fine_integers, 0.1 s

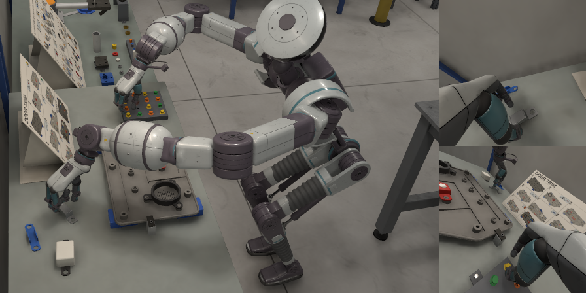R 696 -216 63, 0 0 -100, 88 47 0, 14, tips 21 34 153, 23 81 154, 8 55 93. L 969 249 52, 0 0 -100, -86 -50 0, 29, tips 22 -24 153, 22 -93 155, 9 -55 93. Base. Camera 945 1521 1348, -27 -72 -64, -96 27 10
69615,-21611,6311,16200,26883,38,1383,2119,3373,15299,2327,8115,15449,843,5475,9315,96928,24888,5246,27215,-15669,-80,2940,2173,-2377,15292,2205,-9254,15498,887,-5458,9253,0,0,0

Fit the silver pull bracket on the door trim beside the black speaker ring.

69827,-20213,6311,15847,27093,39,1414,2112,3390,15281,2316,8159,15456,836,5469,9321,96084,26874,5246,27418,-15311,-79,2890,2177,-2328,15293,2205,-9248,15496,887,-5449,9214,225,226,-166
